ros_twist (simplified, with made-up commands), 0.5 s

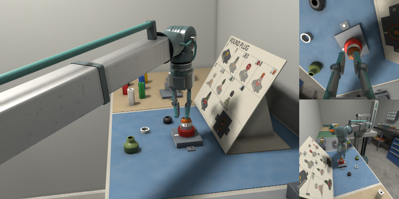R 746 -629 977, -1 0 -100, -38 -92 0, 19. Camera -78 -467 1348, 93 -7 -36, -10 -99 -6

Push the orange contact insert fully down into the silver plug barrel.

twist: {linear: {x: 0.001, y: 0.001, z: -0.044}, angular: {x: 0.00, y: 0.00, z: 0.00}}
gripper: {position: 0.019}
